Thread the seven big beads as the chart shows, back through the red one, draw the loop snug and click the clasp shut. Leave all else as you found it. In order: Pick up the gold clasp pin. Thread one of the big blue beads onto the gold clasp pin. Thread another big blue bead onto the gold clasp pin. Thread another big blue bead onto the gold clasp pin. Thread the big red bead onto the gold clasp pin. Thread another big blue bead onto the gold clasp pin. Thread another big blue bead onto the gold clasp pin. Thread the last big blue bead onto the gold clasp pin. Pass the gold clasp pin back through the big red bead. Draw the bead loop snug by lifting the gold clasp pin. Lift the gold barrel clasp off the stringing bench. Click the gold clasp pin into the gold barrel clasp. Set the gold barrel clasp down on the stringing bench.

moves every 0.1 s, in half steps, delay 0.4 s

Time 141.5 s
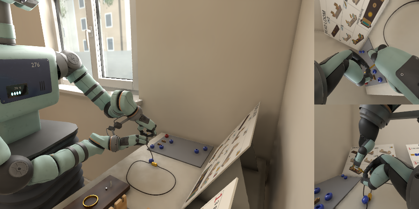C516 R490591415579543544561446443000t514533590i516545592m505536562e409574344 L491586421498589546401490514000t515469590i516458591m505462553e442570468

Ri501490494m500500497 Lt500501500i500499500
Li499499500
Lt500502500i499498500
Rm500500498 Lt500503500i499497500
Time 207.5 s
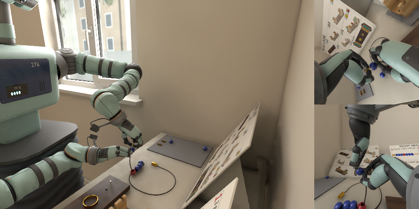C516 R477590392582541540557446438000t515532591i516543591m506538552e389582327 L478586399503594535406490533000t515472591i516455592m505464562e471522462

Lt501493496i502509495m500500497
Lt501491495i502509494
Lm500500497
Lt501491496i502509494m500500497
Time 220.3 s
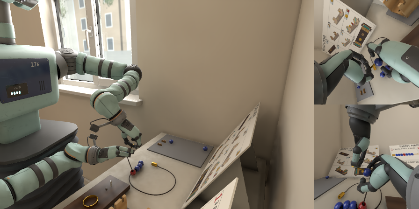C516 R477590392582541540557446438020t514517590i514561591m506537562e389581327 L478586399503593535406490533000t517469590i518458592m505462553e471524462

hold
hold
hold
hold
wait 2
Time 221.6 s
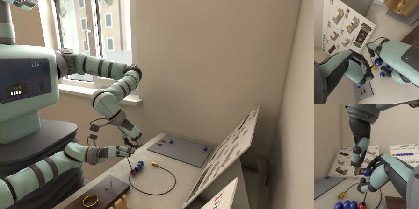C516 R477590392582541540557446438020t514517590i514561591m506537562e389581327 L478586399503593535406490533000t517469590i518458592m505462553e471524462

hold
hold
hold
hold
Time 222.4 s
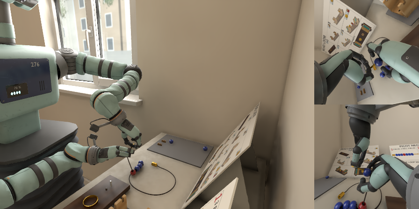C516 R477590392582541540557446438020t514517590i514561591m506537562e389581327 L478586399503593535406490533000t517469590i518458592m505462553e471524462

hold
hold
hold
hold
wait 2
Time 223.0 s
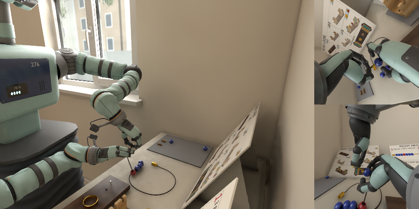C516 R477590392582541540557446438020t514517590i514561591m506537562e389581327 L478586399503593535406490533000t517469590i518458592m505462553e471524462

hold
hold
hold
hold
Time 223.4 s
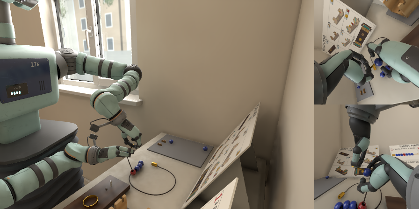C516 R477590392582541540557446438020t514517590i514561591m506537562e389581327 L478586399503593535406490533000t517469590i518458592m505462553e471524462

hold
hold
hold
hold
hold
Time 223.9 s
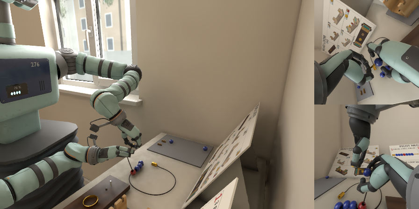C516 R477590392582541540557446438020t514517590i514561591m506537562e389581327 L478586399503593535406490533000t517469590i518458592m505462553e471524462

hold
hold
hold
hold
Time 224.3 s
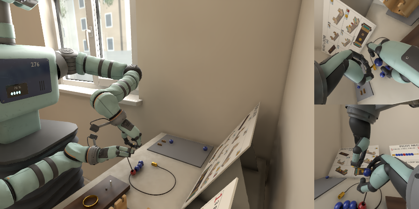C516 R477590392582541540557446438020t514517590i514561591m506537562e389581327 L478586399503593535406490533000t517469590i518458592m505462553e471524462

hold
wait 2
R497496499501502497500 L497496499511494496500
R497496499502502495500 L496496497522490490500
R496498497503502494500 L496496493525490488500
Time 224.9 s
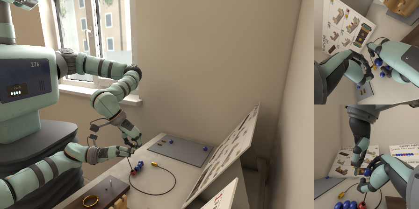C516 R477590392582541540557446438020t514517590i514561591m506537562e389581327 L478586399503593535406490533000t517469590i518458592m505462553e471524462

R495498498505502493500 L496494493525490488500t500495498i499506496
R495498498503504494500 L495494496526488490500
R496496500503504494500 L496496497526488490500
R496496500503502494500 L495496496524488489500
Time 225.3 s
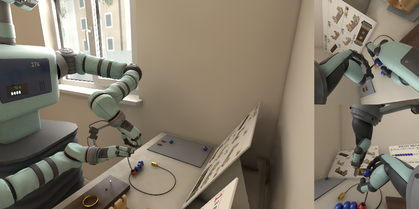C516 R477590392583539539555445437020t514517590i514561591m506537562e388582327 L478586399504590543405491528000t517469590i518458592m505462553e471523457

R496498500503502494500 L498494497522490490500i500505496
L499494498515494494500
L497496499505498497500
Li501504497
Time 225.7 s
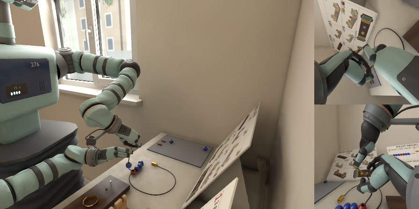C516 R476590392586533538551444434020t514517590i514561591m506537562e387582329 L478585398507578562402495518000t516469591i517458592m505462553e469516438

hold
hold
hold
hold
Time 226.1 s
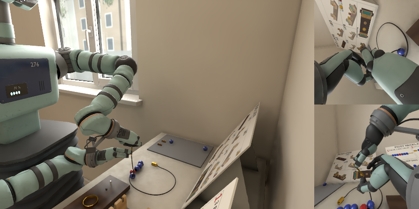C516 R476590392587531538549444433020t514517590i514561591m506537562e387583329 L478584398508572569401498513000t516469591i516458592m505462553e468514433

hold
hold
hold
hold
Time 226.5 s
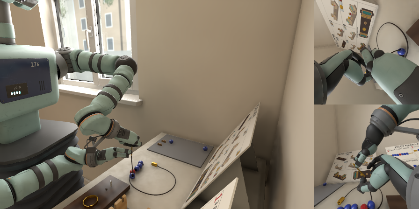C516 R476590392587531538549444433020t514517590i514561591m506537562e387583329 L478584398508572569401498513000t516469591i516457592m505462553e468514433

R501496502496498505500 L499498503489500504500
R503496501492498511500 L497500504474500507500
R504498503492498514500 L498500505468500509500
R504498503493496513500 L501500506470500508500
R501496502495496507500 L500498504481500504500
hold
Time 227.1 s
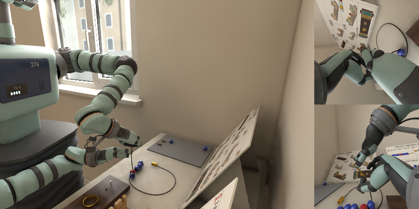C516 R476590392586534538551444435020t514517590i514561591m506537562e387582329 L478585398506576564401497514000t516469591i516457592m505462553e470516439

hold
hold
hold
hold
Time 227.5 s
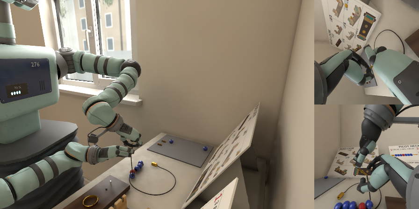C516 R477590392582542538557445438020t514517590i514561591m506537562e388582328 L478585399503587550401495515000t516469591i516457592m505462553e471518447

hold
R498498501
hold
hold
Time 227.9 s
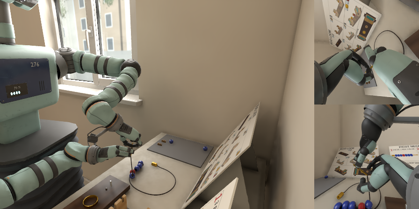C516 R477590392582542539557445438020t514517590i514561591m506537562e388582328 L478585398503586550401495515000t516469591i516457592m505462553e471518447

R502498499501492502500t500505500i500495500
R505500497501478502500
R503500498501478502500i500495500
R501498497500488500500t500502500i500495500
R498498501500496500500t500502500i500495500
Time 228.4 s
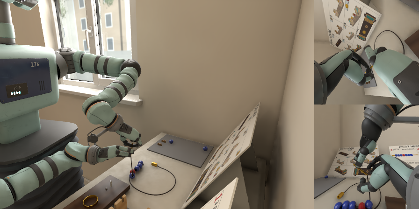C516 R477590392582542538557445438020t514517590i514561591m506537562e388582328 L478585398503586550401495515000t516469591i516457592m505462553e471518447

Rt500502500i500495500
Rt501503500i501495500 Lt499495498i501505497
Rt501503500i501495500
Rt500503500i500495500
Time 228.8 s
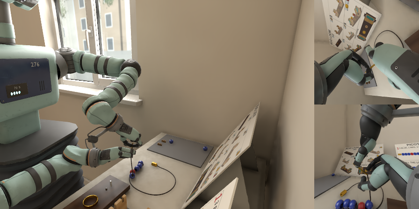C516 R478591392576542549564446446011t514522590i515554591m506537562e391579321 L478585398503586550401495515000t516469591i516457592m505462553e471518447

Rt500503500i500495500
Rt500503500i501495500
Rt500504500
Rt500504500
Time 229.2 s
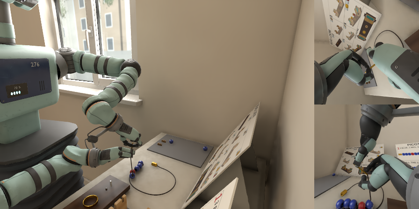C516 R478591392576543549565446446005t515525590i516548592m506537562e391579321 L478585398503586550401495515000t516469591i516457592m505462553e471518447

Rt500505500
Rt500502499i500497498
Rt501505496i501493495m500500498
Rt501509494i502489492m500500497
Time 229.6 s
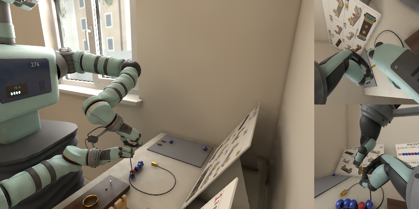C516 R478591392576542549565446446000t515529591i516544592m506537562e391579321 L478585398503586550401495515000t515469591i516457592m505462553e471518447

Ri502491494
Rt501509496i502490494m500500497
hold
Rt501509495m500500497
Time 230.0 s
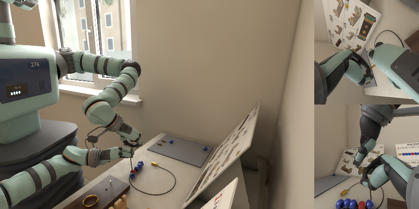C516 R478591392576542549565446446000t515531590i516542591m506537562e391579321 L478585398503586550401495515000t515469591i516457592m505462553e471518447

Rt501510495i502490493
hold
Rm500500498 Lt500498499i500502499
Lt500501500i500499500
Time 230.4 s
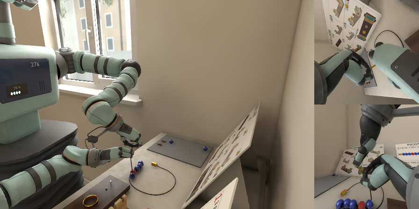C516 R478591392576542549565446446000t515531590i516542591m506537558e391579321 L478585398503586550401495515000t515469591i516457592m505462553e471518447

hold
Rm500500498 Lt500502500i500498500
Lt500503500i500497500
Lt500505500i499492500m500501503
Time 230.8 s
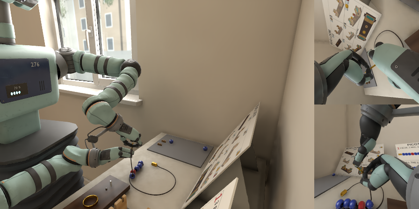C516 R478591392576542549565446446000t515531590i516542592m506537555e391579321 L478585398503586550401495515000t515469591i516457592m505462553e471518447

Lt499510500i498488500m500500505
Lt499511500i498487500m500500505
Lt499507500m500500505
Lt499502499m500501504
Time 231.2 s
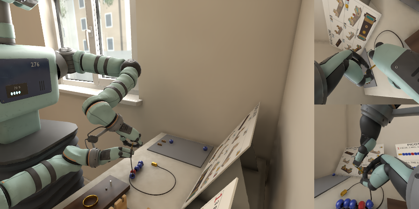C516 R478591392576543549565446446000t515531590i516542592m506537553e391579321 L478585398503586550401495515002t515472591i516453592m505463553e471518447

Lm500501504
Lt500499500
L497496499
L497494499
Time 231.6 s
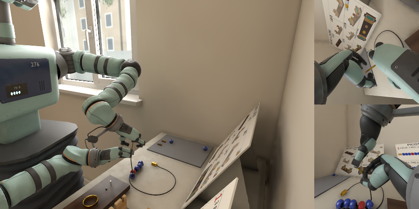C516 R478591392576542549565446446000t515531590i516542592m506537553e391579321 L478585398503586550401495515017t514482591i514441592m505463559e471518447

L503486501500504500500
L512476505500508500500
L526486527498514501500
L540508555496520500500
R498496501500502500500 L549524576496524500500
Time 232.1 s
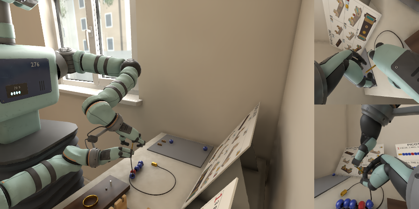C516 R478591392576542549565446446000t515531590i516542592m506537553e391579321 L478584398503586550401495516016t514481591i514440592m505464562e471517447

R497496499502504499500 L552528581497524499500
R497498495502504499500 L549528580496524497500
R495498491501506497500 L550528577496526497500
R495496491501506497500 L552528576496526500500
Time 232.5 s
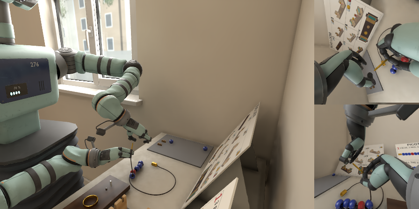C516 R478591392576542549564446445000t515531590i516542592m506537553e391579321 L487585408510588547405495529016t514481591i514440592m505464562e471521464

R496496493502506499500 L550526577496526500500e470484578
R496496493503506498500 L550526577495526498500e468482570
R496496493 L552528576496526500500e469486559
R496496493502504499500 L552528576496524500500e472488548
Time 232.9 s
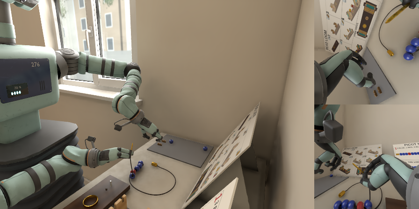C516 R477591391579541546562446443000t515531590i516542592m506537553e389580322 L497592423518589543411496545016t514481591i514440592m505464562e467522481

R496498493502506499500 L549528576496524500500e476490539
R496498493502506499500 L546524570495524498500e480494530
R496496493502506499500 L540522563495522498500
R496496493 L525514541497514499500
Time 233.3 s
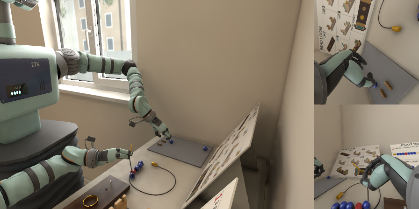C516 R477590389581540544559447439000t515531590i516542592m506537553e387581323 L511599442526590536422497563016t514481591i514440592m505464562e459518500

L509502516
L500496500
L498496497500500500500
R497498499 L498496497
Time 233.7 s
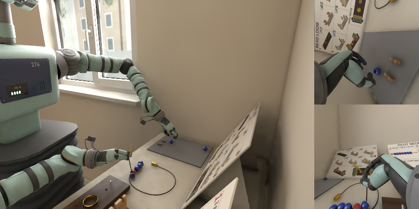C516 R477590388582539541557447437000t515531590i516542592m506537553e386582324 L520605456531591529433500574016t514481591i514440592m505464562e456517505

Li500501500
L496508497t500499499i500502499
L496528497t501495498i501505498m500500498
L496534497t500498499i500502499m500499500
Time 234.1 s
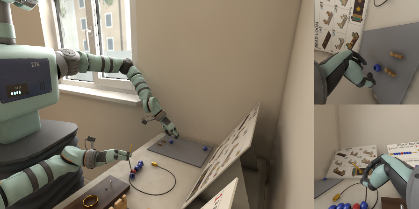C516 R477590388582539541556447437000t515531590i516542592m506537553e386582324 L521605456531591529433500574016t514481591i514440592m505464562e456517505

L495528496t501495499i501505499m500500498
L494518497t500501500i499498501m500500501
L496506497t500502501
hold
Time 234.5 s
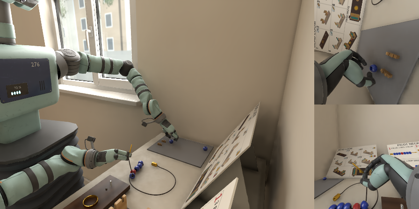C516 R476590388582539541556447437000t515531590i516542592m506537553e386582324 L521609456531591529433500574012t514478590i515443590m505464561e456520504

hold
L497496499
hold
hold
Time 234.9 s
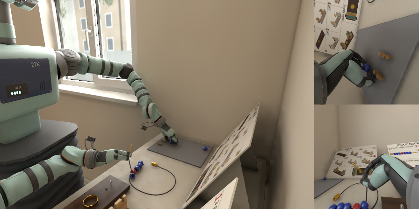C516 R476590388582539541556447437000t515531590i516542592m506537553e386582324 L520613455531591529433500574013t514479590i514442591m505464562e456524503

L499494498
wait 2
L497492499
L501474497
L503462496
L500490496
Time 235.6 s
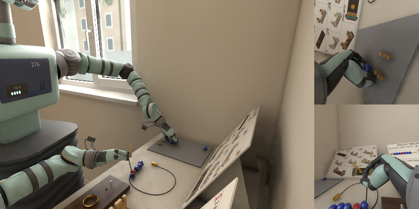C516 R476590388582539541556447437000t515531590i516542592m506537553e386582324 L520612455531591529433500574014t514479590i514442591m505464562e456524503

L499524498
L497524499
L497508499
hold
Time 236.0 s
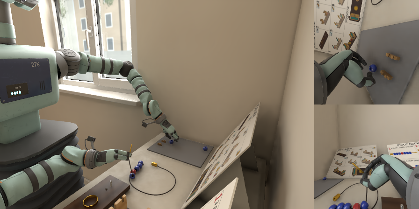C516 R476590388582539541556447437000t515531590i516542592m506537553e386582324 L521608455531591529433500574014t514479590i514442591m505464562e456521504

hold
Lt500497500i500503500
Lt501495500i501505500
L499496498
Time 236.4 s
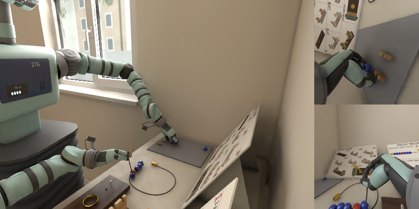C516 R477590388582539541557447437000t515531590i516542592m506537553e386582324 L521613455531591529433500574014t514479590i514442591m505464562e456524503

Lt500497500i500505500
Lt500501499i500501499
Lt500498498i501503498m500500498
L496492497t500495497i501505497m500500497
L493470492498500501500t500495498
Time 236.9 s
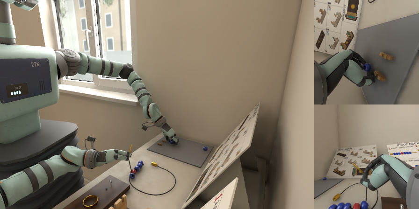C516 R476590388582539541556447437000t515531590i516542592m506537553e386582324 L521612455531591529433500574009t515476591i515445592m505464562e456524503

L488446486497496502500t501495498i501506498m500500497
L471442468490488506500t501495499e501464506
L457450451481480511500m500500497e502474503
L451454440479476512500
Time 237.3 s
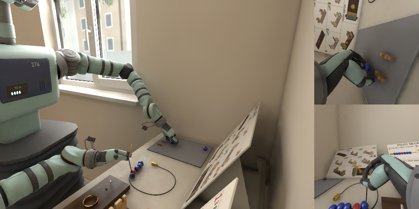C516 R477590388582539541557447437000t515531590i516542592m506537553e386582324 L521611454531591528433500574008t514476590i515446591m505463560e456522503

L446456436478474514500
L446456436478474514500m500500498
L446458436478476514500
L444460437478476514500
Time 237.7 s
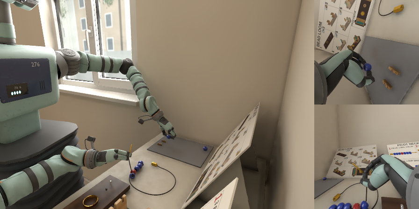C516 R476591388582539541557447437000t515531590i516542592m506537553e386582324 L514600446523595522425503566008t515476590i515447591m505463557e456516505

L444460437478476514500m500499498e513498482
L446460436477476513500e515498478
L445458434477474513500
L443458435478474514500
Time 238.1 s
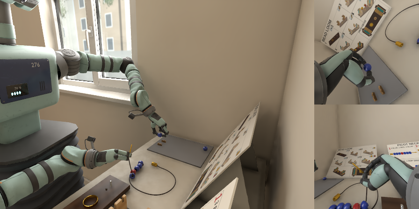C516 R477590388582539541556447437000t515531590i516542592m506537553e386582324 L502592432510599509413504550008t515476590i515447591m506463555e457516503

L444460437478476514500
L448466440477476513500
L453476441477476513500
L466500443480478513500
